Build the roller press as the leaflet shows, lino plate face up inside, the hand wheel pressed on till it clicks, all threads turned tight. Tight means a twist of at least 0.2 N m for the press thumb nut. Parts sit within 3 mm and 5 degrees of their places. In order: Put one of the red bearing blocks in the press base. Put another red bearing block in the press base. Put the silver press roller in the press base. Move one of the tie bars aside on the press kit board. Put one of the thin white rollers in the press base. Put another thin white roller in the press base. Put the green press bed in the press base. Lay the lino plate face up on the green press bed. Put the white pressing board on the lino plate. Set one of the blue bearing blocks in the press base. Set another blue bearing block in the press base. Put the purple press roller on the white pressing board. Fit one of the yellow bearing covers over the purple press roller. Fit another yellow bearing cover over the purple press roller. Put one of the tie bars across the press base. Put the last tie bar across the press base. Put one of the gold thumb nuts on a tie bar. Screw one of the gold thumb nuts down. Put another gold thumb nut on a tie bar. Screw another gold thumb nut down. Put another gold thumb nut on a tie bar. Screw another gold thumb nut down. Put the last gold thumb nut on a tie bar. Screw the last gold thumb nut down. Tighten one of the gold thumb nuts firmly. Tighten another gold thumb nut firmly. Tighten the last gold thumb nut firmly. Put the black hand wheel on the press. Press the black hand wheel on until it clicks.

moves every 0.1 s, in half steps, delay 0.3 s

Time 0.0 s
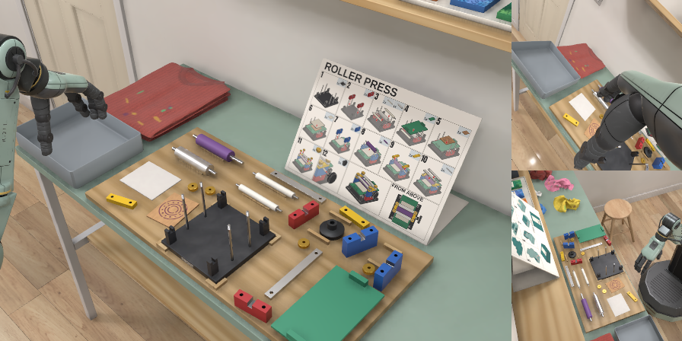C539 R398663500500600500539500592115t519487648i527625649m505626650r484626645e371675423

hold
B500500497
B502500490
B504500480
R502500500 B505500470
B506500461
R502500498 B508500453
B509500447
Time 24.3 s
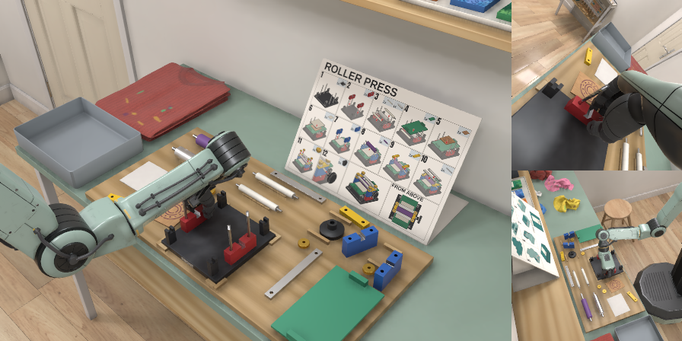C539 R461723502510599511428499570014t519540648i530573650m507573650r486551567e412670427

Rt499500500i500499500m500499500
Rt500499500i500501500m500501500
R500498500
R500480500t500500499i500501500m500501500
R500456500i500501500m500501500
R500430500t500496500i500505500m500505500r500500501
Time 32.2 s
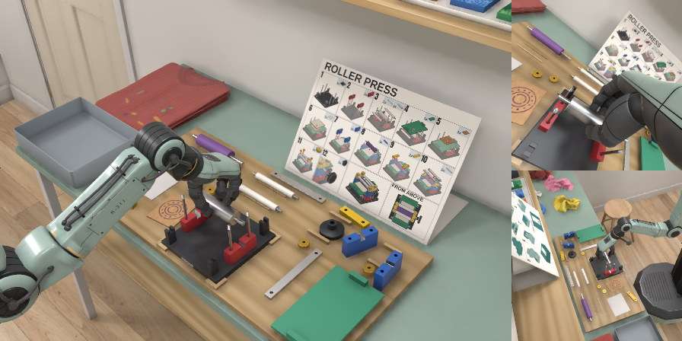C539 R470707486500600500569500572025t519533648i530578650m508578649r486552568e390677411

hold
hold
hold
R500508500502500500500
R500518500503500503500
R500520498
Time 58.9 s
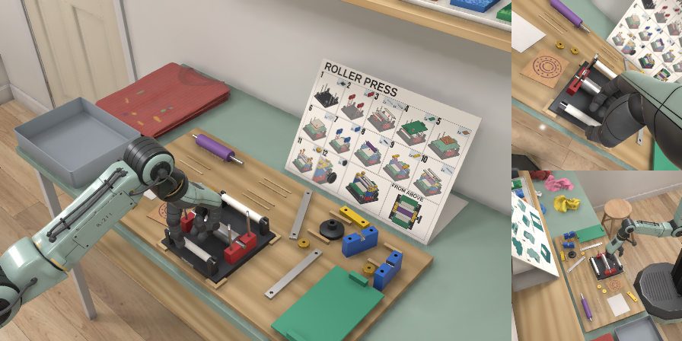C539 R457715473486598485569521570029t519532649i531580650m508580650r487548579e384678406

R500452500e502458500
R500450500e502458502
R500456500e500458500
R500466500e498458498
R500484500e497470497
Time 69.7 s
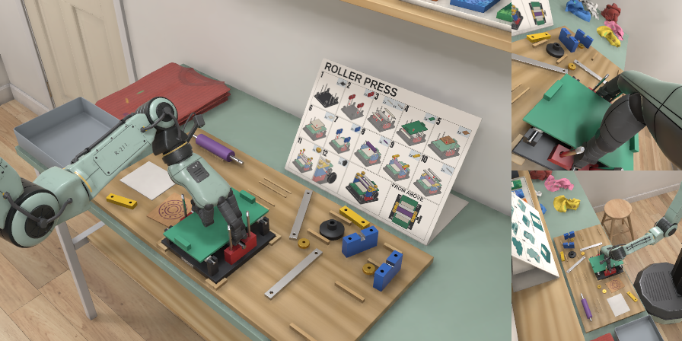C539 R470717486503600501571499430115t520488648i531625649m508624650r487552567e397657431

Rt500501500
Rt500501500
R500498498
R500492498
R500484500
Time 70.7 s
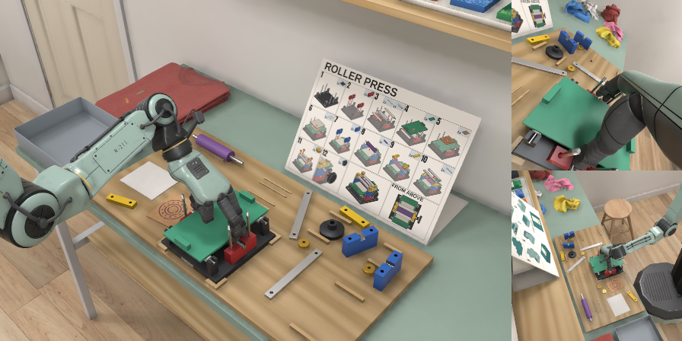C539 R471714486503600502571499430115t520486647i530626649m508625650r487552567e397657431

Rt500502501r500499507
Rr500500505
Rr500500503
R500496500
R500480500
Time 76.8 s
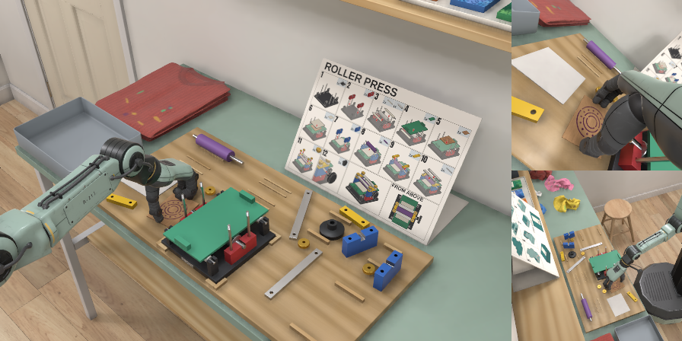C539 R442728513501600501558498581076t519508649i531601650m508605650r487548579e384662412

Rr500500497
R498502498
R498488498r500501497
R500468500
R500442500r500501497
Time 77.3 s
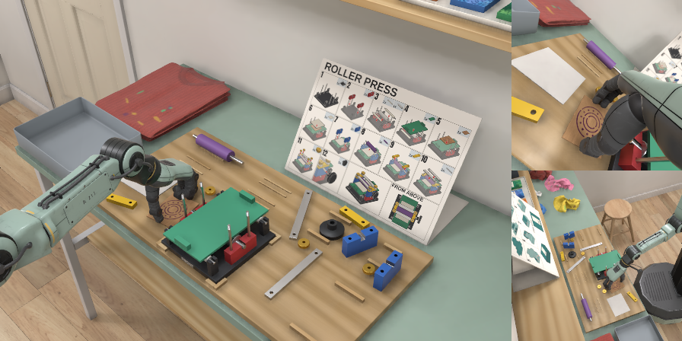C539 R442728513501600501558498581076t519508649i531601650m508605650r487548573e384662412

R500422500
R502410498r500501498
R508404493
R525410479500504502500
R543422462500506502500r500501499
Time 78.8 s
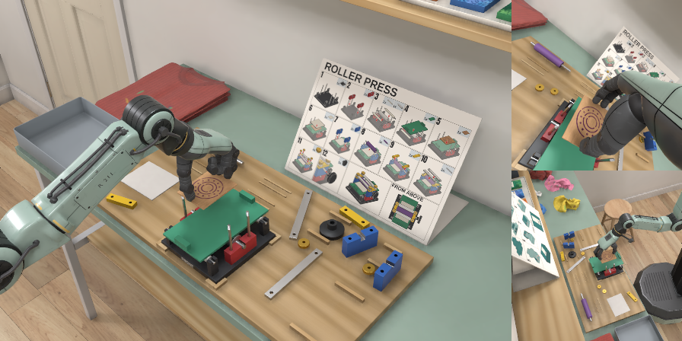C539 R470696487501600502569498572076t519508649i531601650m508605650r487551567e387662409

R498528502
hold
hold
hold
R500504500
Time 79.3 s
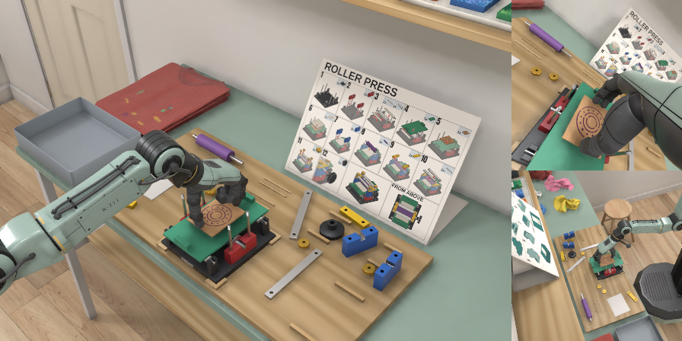C539 R471710487501600501570498571076t519508649i531601650m508605650r487551567e386662408

R500510498498500500500
R500510498
R500508500
hold
R498502500
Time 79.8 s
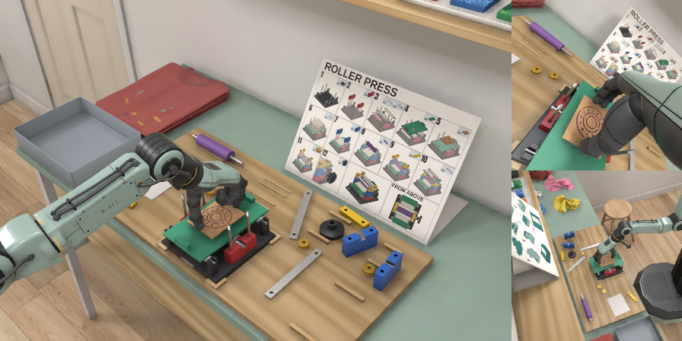C539 R471711486502600500570499571076t519508649i531601650m508605650r487551567e385662407

hold
hold
Ri499496500
Rt501507500i499498500m500497499r500499503
Rt500501500i500503500m500500499r500499506
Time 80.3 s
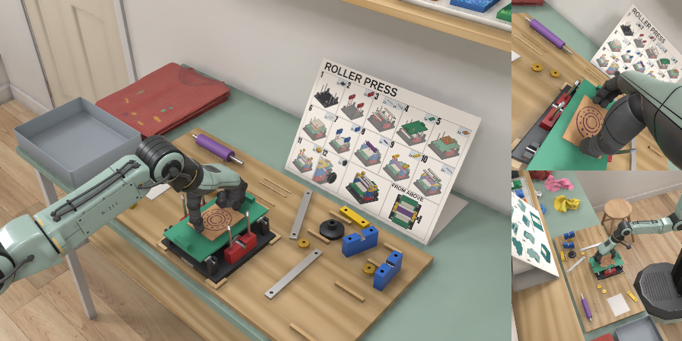C539 R471712486502600500570499571076t519508649i531601650m508605650r487551567e385662407

Rt500498500i500506500m500502500r500500509
Rt500497500m500502500r500499507
Rr500499506
Rr500498504
hold
R500498500
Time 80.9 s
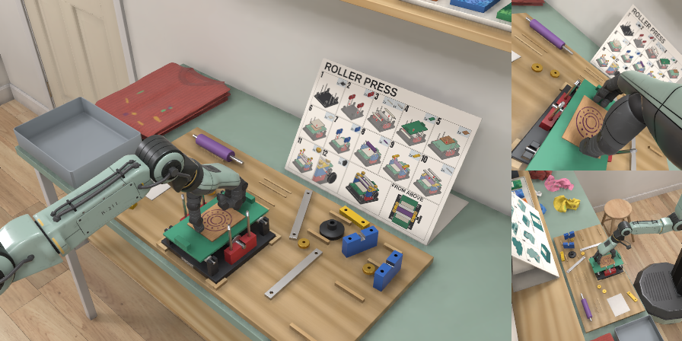C539 R471712486502600500570499571080t519507649i531606650m508606650r487550576e385662407

R500490500
R500480500
R500474500
R500470500
R500482500500500502500
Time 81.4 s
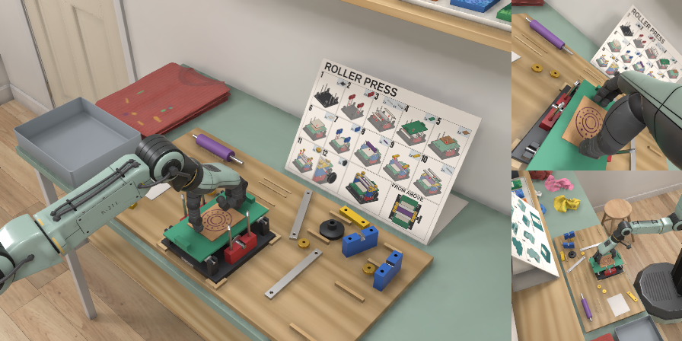C539 R471711486502600500570499571082t519505649i531607650m508607650r487548580e385662407

hold
R500500498
hold
R500496500
R498480502
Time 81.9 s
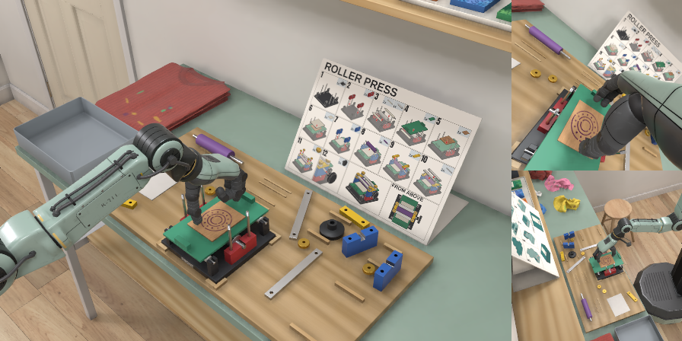C539 R471706486501600500570499571083t519505649i531607650m508607650r487548580e386662408

R494460509
R477452530
R456456552500498500500
R443480568
R437508577500498500500
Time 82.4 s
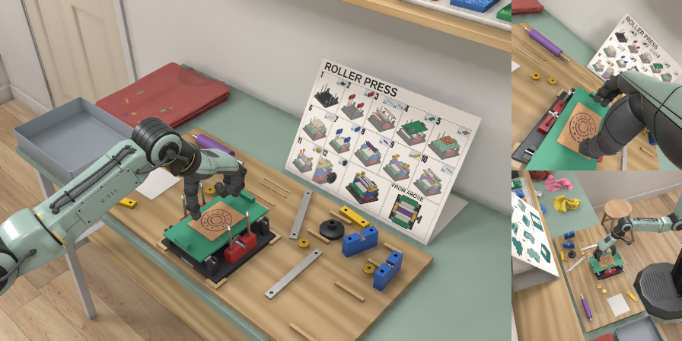C539 R470701487501600500570499571083t519505649i531607650m508607650r487548580e386662409

R434522578
R434522578502496500500
R434522578
R434522578502496502500
R434524578
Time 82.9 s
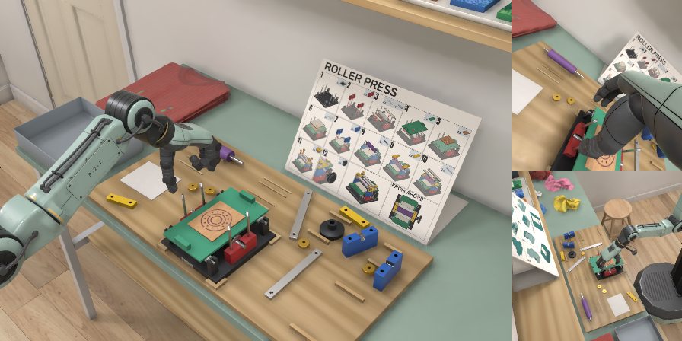C539 R453699507502600500569499572083t519505649i531607650m508607650r487548580e387662414

R434524578502498500500
R434526578502498500500
R437530575502496500500
R448546563
R459564547
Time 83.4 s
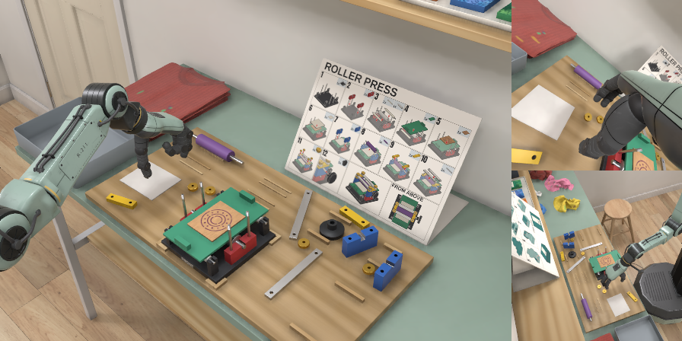C539 R437705527501600500567499574083t519505649i531607650m508607650r487548580e387660423

R476562526
R492548510
R500526500
hold
R500500498
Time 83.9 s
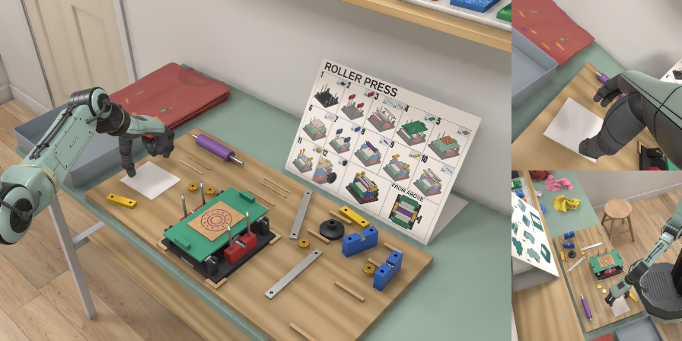C539 R424718542501600500566499575083t519505649i531607650m508607650r487548580e386658433

hold
R500504500
R500514500
R500524500
R500526500
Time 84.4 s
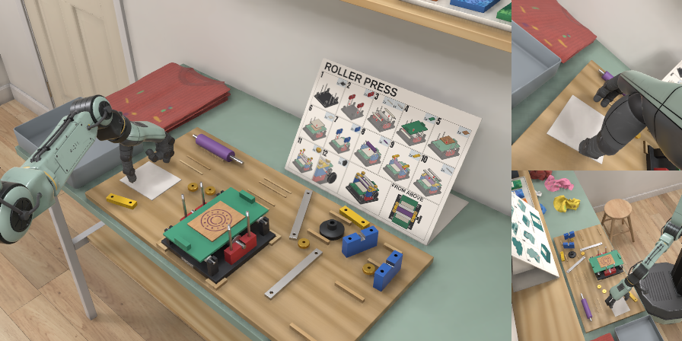C539 R424722543501600501566499575083t519505649i531607650m508607650r487548580e386658433

R500522500
R500516500
R500512500
R502506500
hold
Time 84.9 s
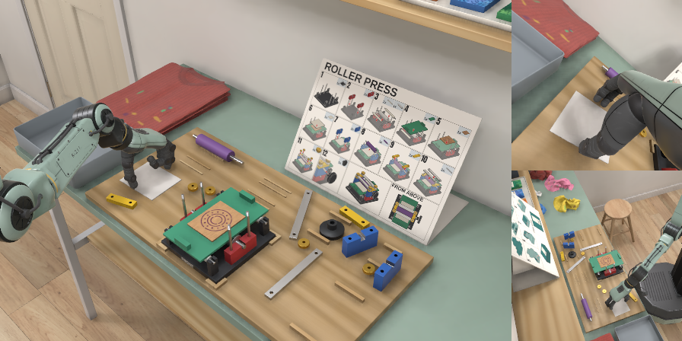C539 R424727543501600501566499575083t519505649i531607650m508607650r487548580e386657434

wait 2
Rt500504500i500496500m500496500
Rt500506500i500494500m500495500
Rm500495500
Rt500506500i500495500m499500500
Rt500505500i500496500
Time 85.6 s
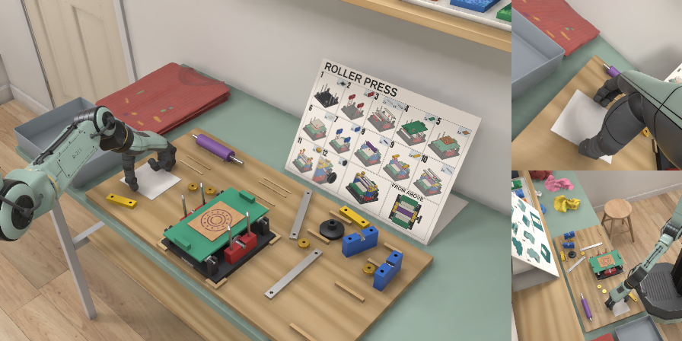C539 R424729543501600501566499575082t519505649i531606650m508606650r487548580e387657434

Rt500503500i500499500m500499500
Rt501507500i500497500m500497500r500500498
Rt501510500i500495500m500495500r500500496
hold
Rr500500496
Rr500500497
Rr500500497
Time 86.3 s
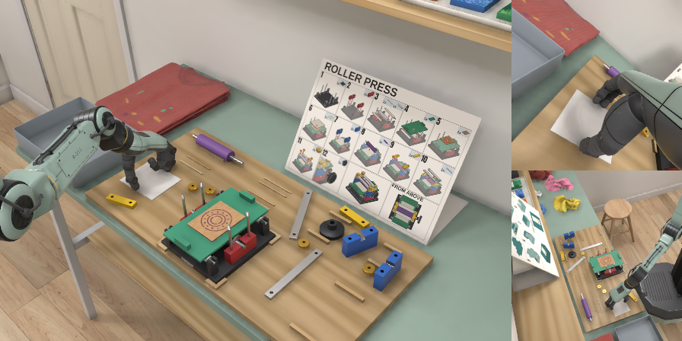C539 R424729543501600501566499575076t519508648i531602650m508605650r487548577e386657434

Rr500501497
R500494500
R500478500r500501497
R500452500
R500430500r500501497
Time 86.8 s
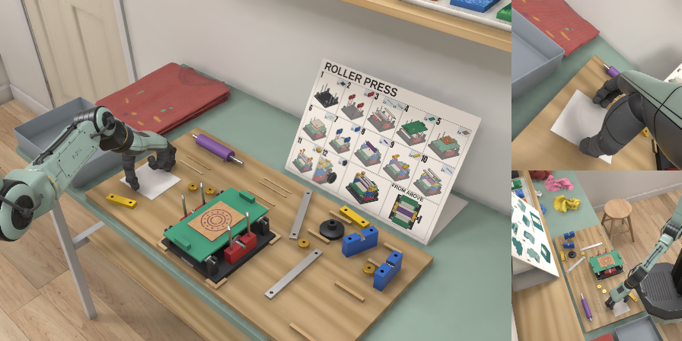C539 R424729543501600501566499575076t519508648i531601650m508605650r487549572e386657434

R500412498
R503402495500502500500
R514408483500514500500r500501499
R530426463498530502500
R544450448498542502500
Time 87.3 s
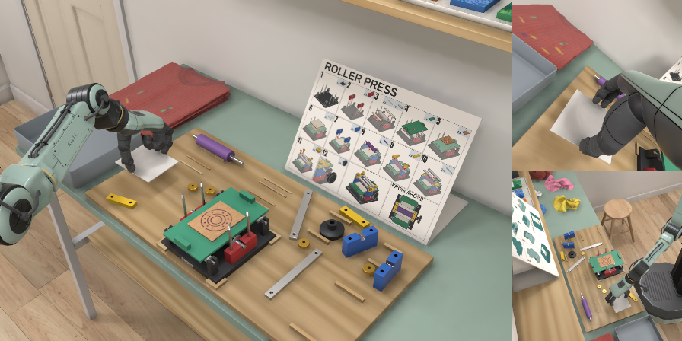C539 R424711542501600502566498575076t519508648i531601650m508605650r487550568e386658432

R549474441498548500500
R552488439498552500500
R552492437498552500500
R552494437498552500500
R552494437498552500500
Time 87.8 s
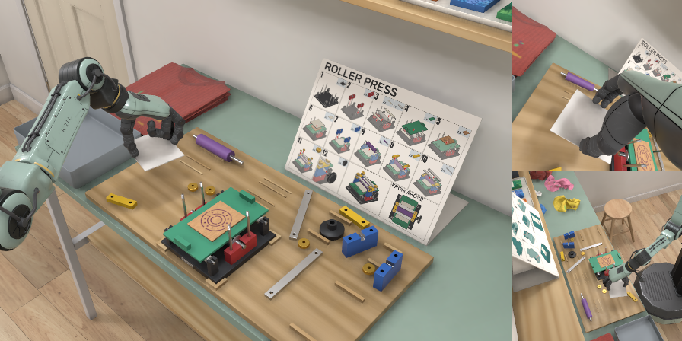C539 R434697530501600501587498549076t519508648i531601650m508605650r487551567e386659430

R554494438498552500500
R554494436498552500500
R552494435498552500500
R552494437498554500500
R552492439498552500500
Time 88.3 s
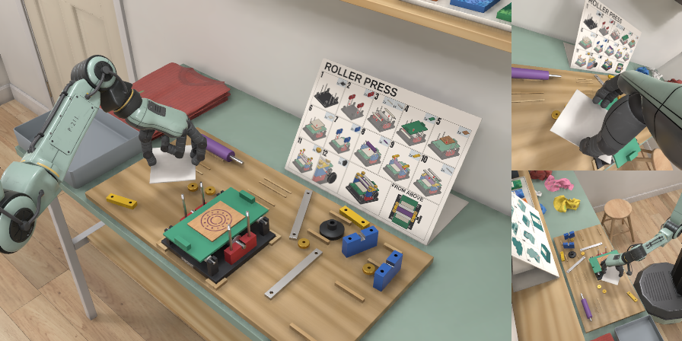C539 R448695513501600501600499502076t519508648i531601650m508605650r487551567e388659429

R554492438498552500500
R554498436498552500500
R554506436498552500500
R546530446498544500500
R530564463498532500500
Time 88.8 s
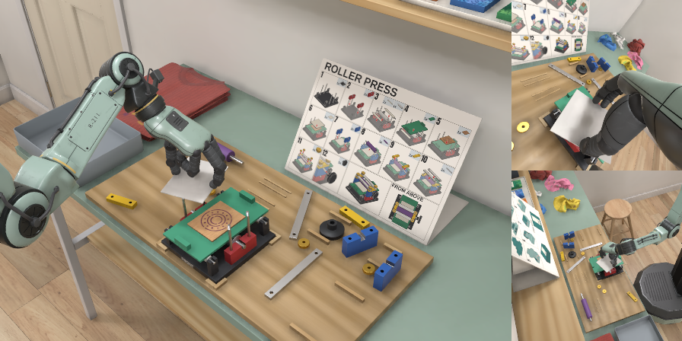C539 R462693496501600501589500455076t519508648i531601650m508605650r487551567e393657431

R517574479498518500500
R506560491
R500536498
R500516500
hold
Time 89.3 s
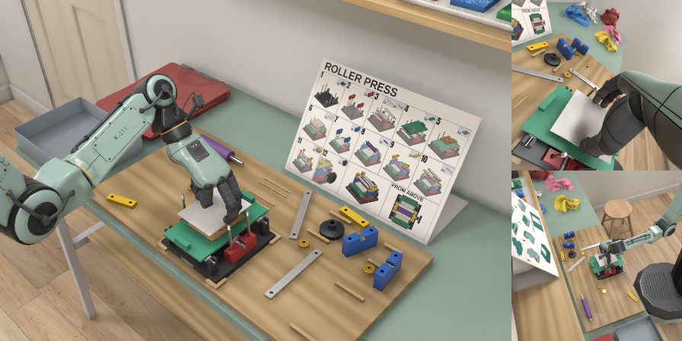C539 R471706485500600499572500430076t519508648i531601650m508605650r487551567e398656432

hold
hold
R500504500498502500500
R500508502
R500510502
R500508500
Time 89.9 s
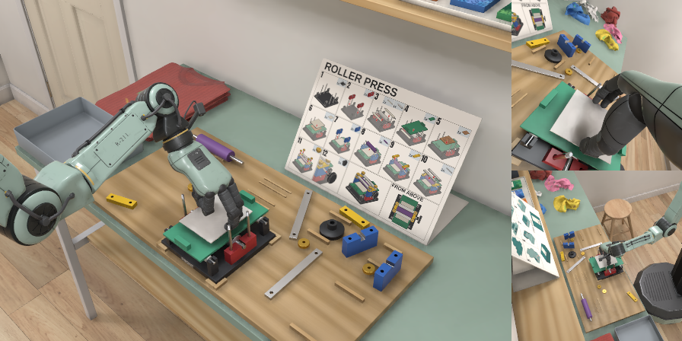C539 R471709485501600499572499431076t519508648i531601650m508605650r487551567e398656432

hold
R500502500
hold
hold
hold
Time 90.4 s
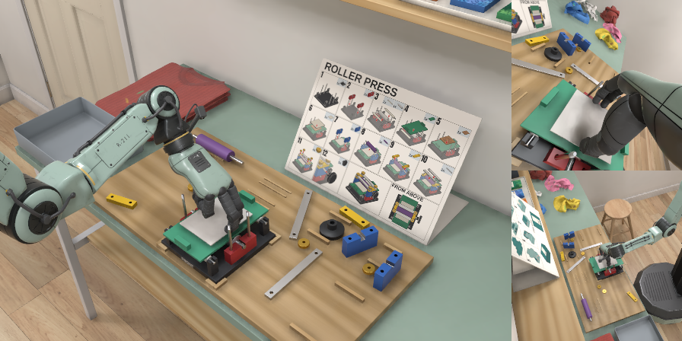C539 R471711485501600499571498430076t519508648i531601650m508605650r487551567e398656433

Rt500507500i499498500m500497499r500499503
Rt500501500i500502500m500500499r500497507
Rt500497500i500505500m500502500r500497509
Ri500506500m500502500r500498508
Ri500504500r500500506
hold
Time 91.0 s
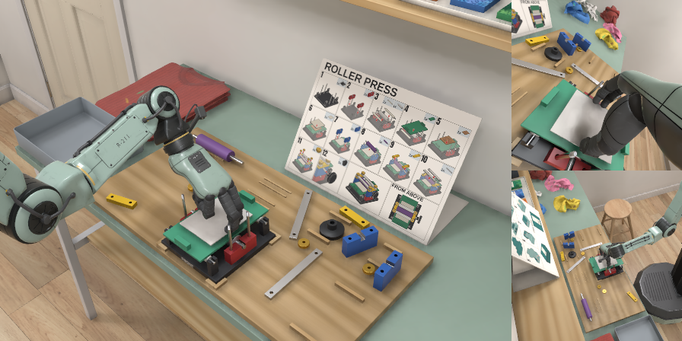C539 R471712485501600499571498430076t519508648i531602650m508605650r487550571e398656433

hold
R500498500
R500490500
R500480500
R498472500
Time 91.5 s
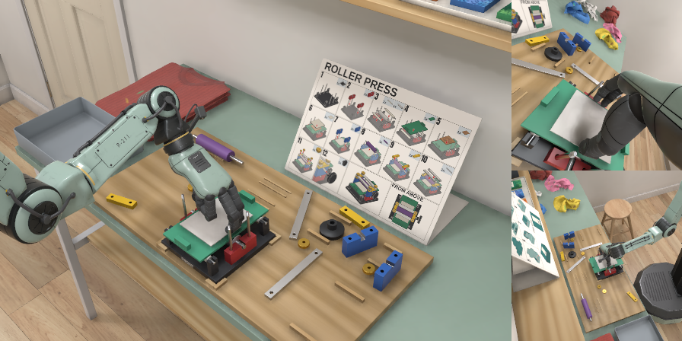C539 R471712485501600499571498430083t519505648i531607650m508607650r487548580e398656433

R500470500
R500482500
hold
hold
R500496500
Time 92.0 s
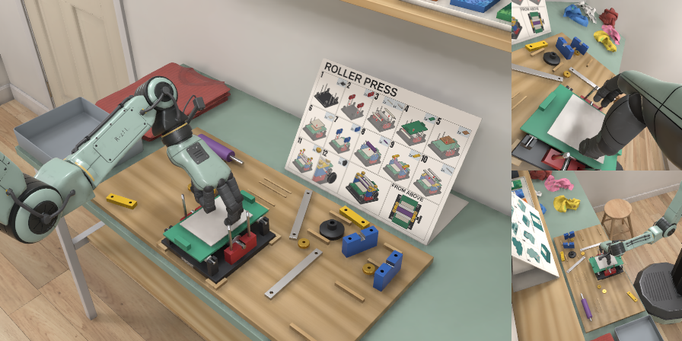C539 R471705486501600499571499430083t519505648i531607650m508607650r487548580e398656433

R500490500
hold
hold
hold
R502480498t500497500i500502500m500503500
R508458500500498500500
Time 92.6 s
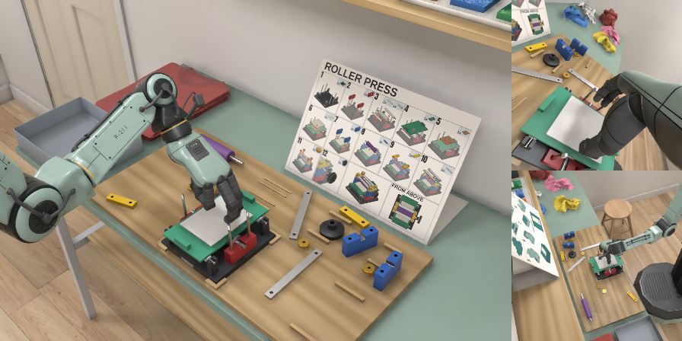C539 R471704485501600499571498430083t519505648i531607650m508607650r487548580e399656433

R527442498500488502500i500502500
R550438494500476502500
R575454491500466500500
R594476489500458500500
R601488489500456500500
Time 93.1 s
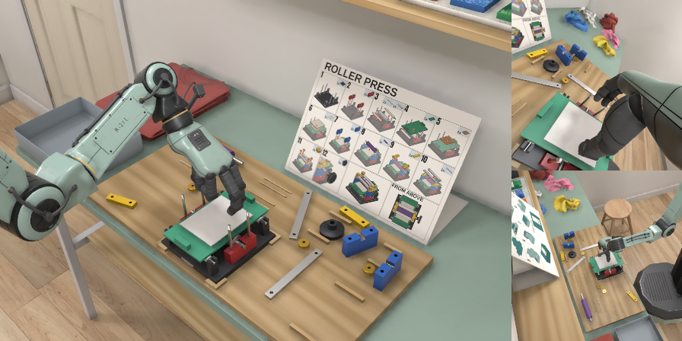C539 R473696485500600499574499433087t519503649i531609650m508610650r487548580e400655434

R601490489500454498500
R599492488502454498500
R598492490502456498500
R601492489502456498500
R602494489502454498500
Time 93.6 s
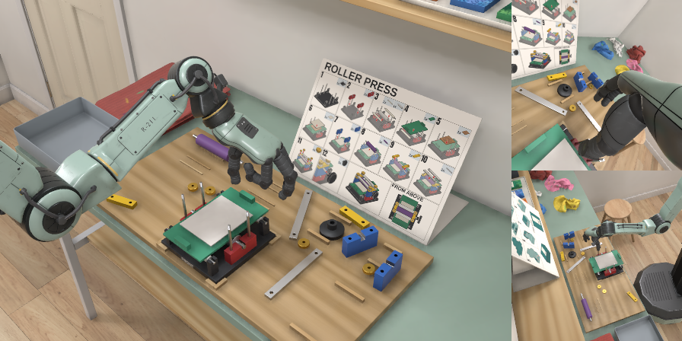C539 R498689482500600498594500466088t519503649i531609650m508610650r487548580e409654431

R601494489502454498500
R601492489502454498500
R596492490502456498500
R592492491502460498500
R571494493502468498500
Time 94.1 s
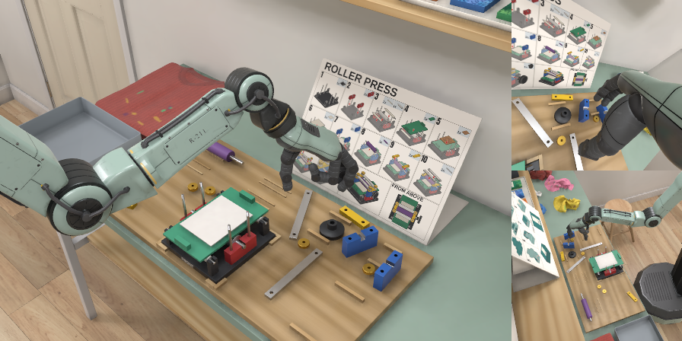C539 R525687479499600499600501508088t519503649i531609650m508610650r487548580e424648429

R548496494502478498500
R523498499502490498500
hold
hold
hold
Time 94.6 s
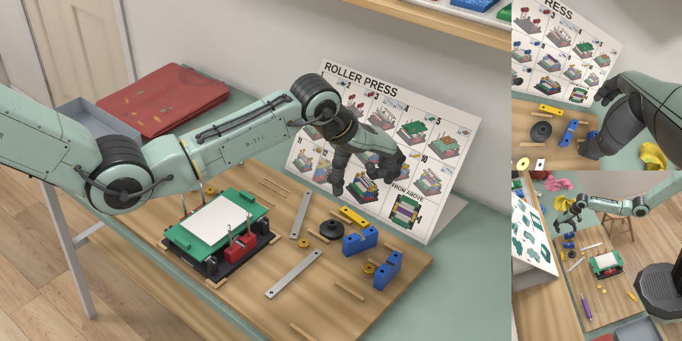C539 R547685476499600499591501541088t519503649i531609650m508610650r487548580e442636428

R500502500
R502508500e500510498
R500520500e500522498
R500534500e500534498
R500546500e498540498
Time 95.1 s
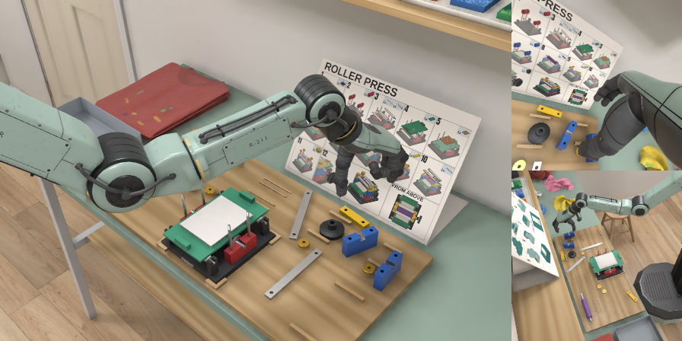C539 R547685477500600500591500542088t519503649i531609650m508610650r487548580e443636428

R500552500e498542498
R500548500e498542500
R500544500e500542500
R500540500e500542500
R500540500e500542500
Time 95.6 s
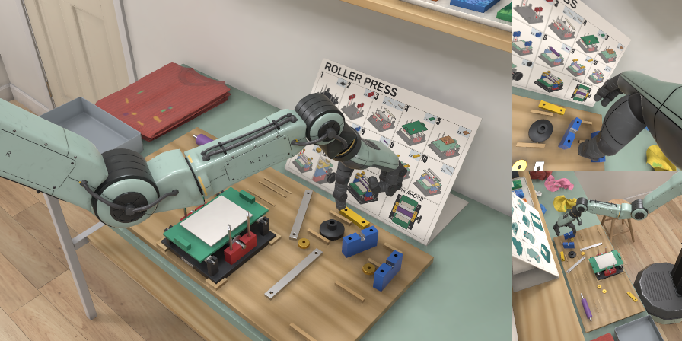C539 R548696477500600500591500542088t519503649i531609650m508610650r487548580e443647428

R500540500e500542500
R500542500e500542500
R500540500e500542500
R500534500e500542500
R500524500e500540500
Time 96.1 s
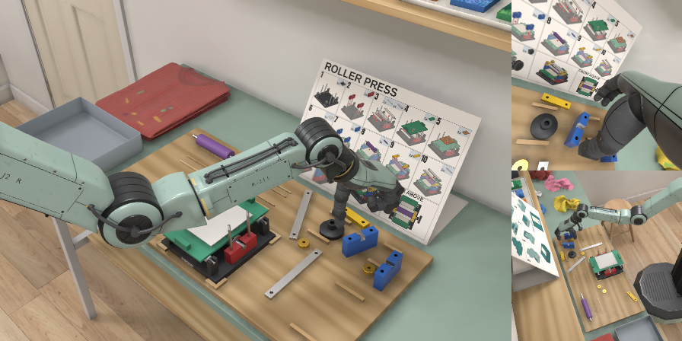C539 R548707477500600500591500542088t519503649i531609650m508610650r487548580e443656428

R500512500
R500502500
hold
hold
hold
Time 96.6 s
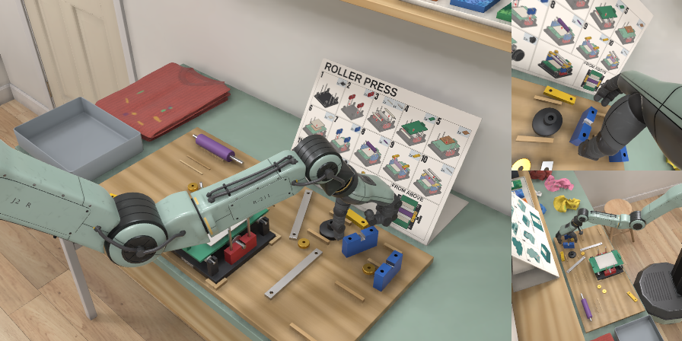C539 R548715477500600500591500542088t519503649i531609650m508610650r487548580e443666428

R500520500
R498536500500498500500
R498536500
R500526500
R500514500
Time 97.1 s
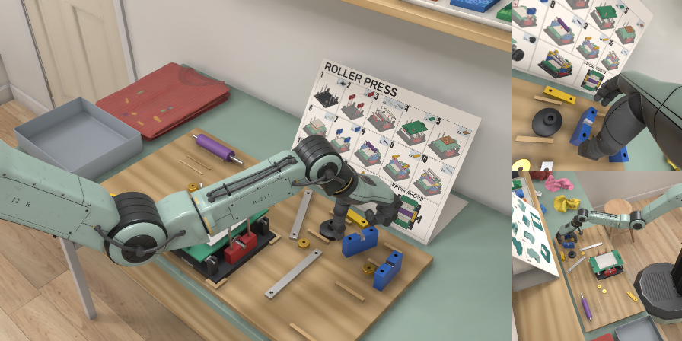C539 R548716477500600500591500542088t519503649i531609650m508610650r487548580e443666428

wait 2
Rt500503500i500498500m500498500
Rt500506500i500495500m500495500
R500502500i500495500
Rt500505500i500495500m500495500
Rt500505500i500495500m500495500
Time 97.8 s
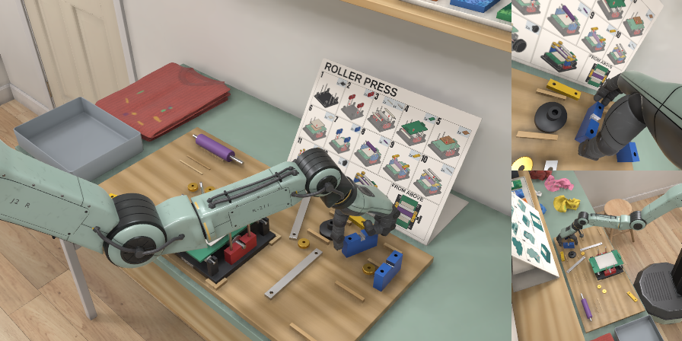C539 R547722477500600500591500542087t519503648i531609650m508610650r487548580e442666428

Rt500505500i500495500m500495500
Rt500502500i500499500m500499500
Rt501506500i500498500m500499500r500500498
Rt501510500i499496500m500497500r500500496
Rt501511500m500496499
Rt500512500i499494500m500494499r500500496
Rt500511500r500500497
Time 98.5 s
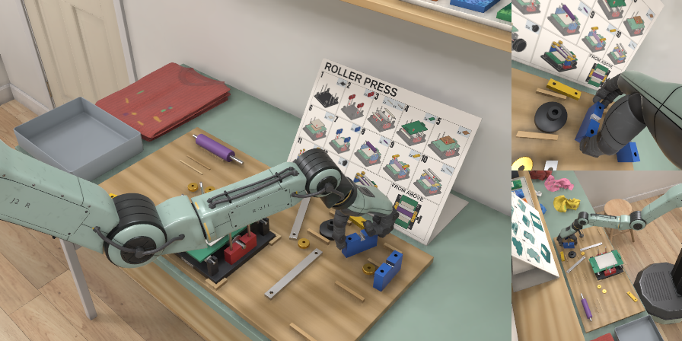C539 R547722477500600500591500542075t519509648i531603650m508603650r487548580e442666428

R500496500r500500497
R498482500i500494500r500501497
R492466500
R469454500500496498500r500501497
R442448496500490500500
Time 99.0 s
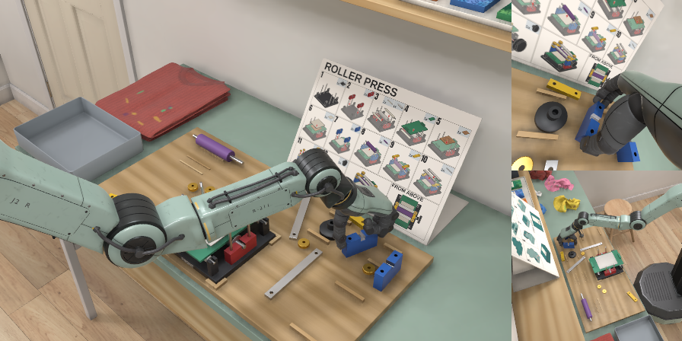C539 R547722477500600500591500542073t519510649i530603650m508603650r487548574e442666428

R424450494500486502500r500501497
R413452494500486502500
R407454495500486502500
R405452496500484502500r500501499
R405452496500484502500
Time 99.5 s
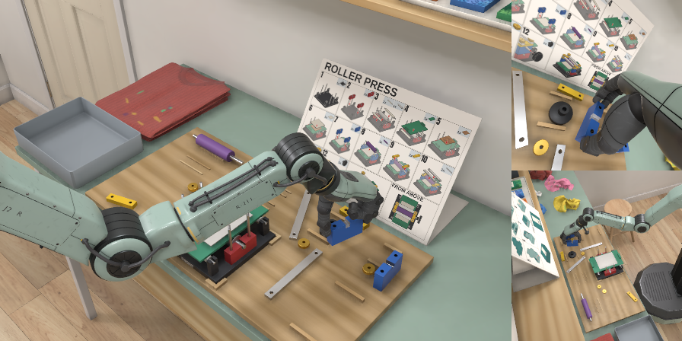C539 R534709476501600500587499549073t519510649i531603650m508603650r487550569e431675424

R405452496499484504500
R405452494499482504500
R405454494499482504500
R405456494499484504500
R409458495500486502500
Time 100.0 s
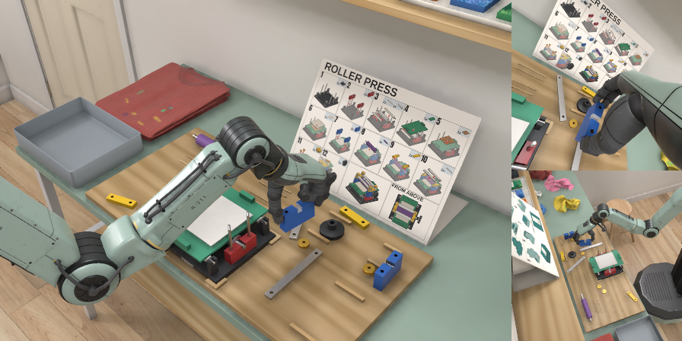C539 R511697475502600500580499560073t519510649i531603650m508603650r487551568e420682421

R427476497498488502500
R449496499497490503500
R474504499
R492504500
hold
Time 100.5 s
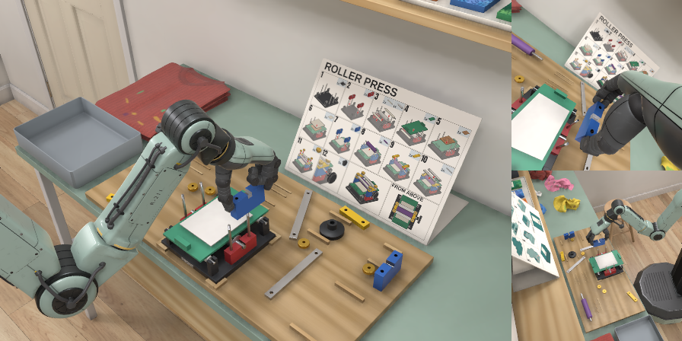C539 R487687474502600500571498570073t519510649i531603650m508603650r487551568e410686419

hold
R500508498502498502500
R501518496501498504500
R500522498
R500520500
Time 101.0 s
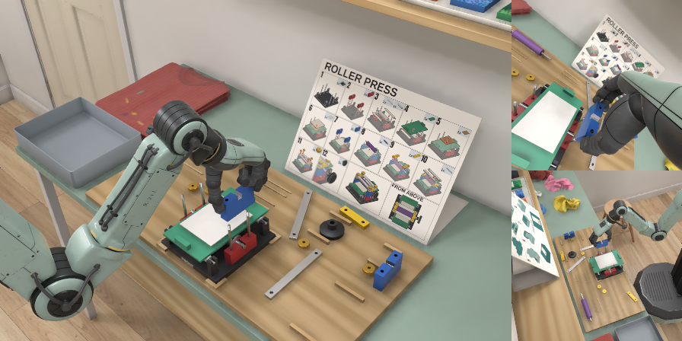C539 R483688474500600499570500572073t519510649i531603650m508603650r487551568e409687418

R500516500
R498514500
R500514500
R500514500
R500514498
